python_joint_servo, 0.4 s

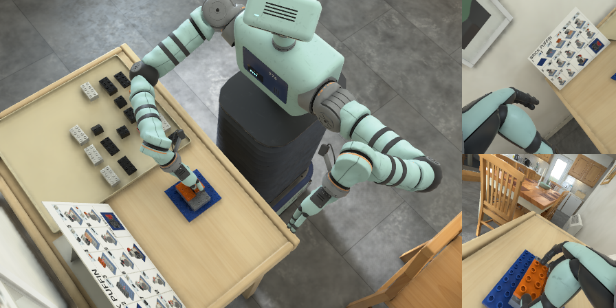R joints 72 25 -49 85 116 -88 9, 458 64 903, -29 2 -96, 9 100 0, 36, tips 14 6 95, 13 72 95, 6 37 54. L joints 6 102 46 111 135 -112 67, 399 395 1183, 0 0 -100, -100 0 0, 81, tips 13 10 103, 18 -89 104, 3 -90 105. Torso joints 205. Base. Camera 876 514 2324, -36 -28 -89, -72 69 7
right.servo_j([1.263, 0.441, -0.859, 1.475, 2.033, -1.544, 0.166])
right.gripper.move(0.036)
right.move_thumb(0.014, 0.006, 0.095)
right.move_index(0.013, 0.072, 0.095)
right.move_middle(0.006, 0.037, 0.054)
left.servo_j([0.112, 1.783, 0.801, 1.944, 2.363, -1.946, 1.177])
left.gripper.move(0.081)
left.move_thumb(0.013, 0.010, 0.103)
left.move_index(0.018, -0.089, 0.104)
left.move_middle(0.003, -0.090, 0.105)
torso.move(0.205)
base.move(0.000, 0.000, 0.000)

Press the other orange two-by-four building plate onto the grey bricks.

right.servo_j([1.255, 0.420, -0.850, 1.407, 2.101, -1.568, 0.119])
right.gripper.move(0.021)
right.move_thumb(0.014, 0.020, 0.093)
right.move_index(0.014, 0.058, 0.092)
left.servo_j([0.112, 1.783, 0.800, 1.943, 2.363, -1.945, 1.176])
